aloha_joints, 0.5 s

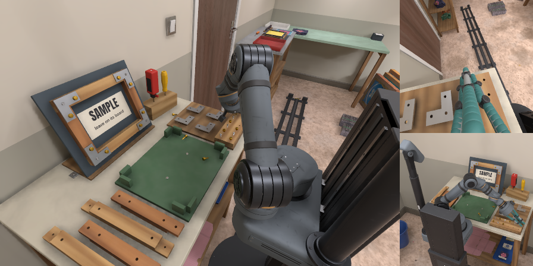R joints -69 126 43 99 -113 28 93, 332 -407 43, 1 -76 -65, -87 -33 37, 16. Torso joints 700. Base. Camera 124 487 582, 32 -72 -62, -89 -46 7
[-1.204, 2.202, 0.756, 1.732, -1.968, 0.497, 1.619, 0.12, 0.700, 0.000, 0.000, 0.000]

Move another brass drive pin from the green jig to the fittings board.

[-1.239, 2.213, 0.747, 1.755, -1.974, 0.518, 1.636, 0.11, 0.700, 0.000, 0.000, 0.000]
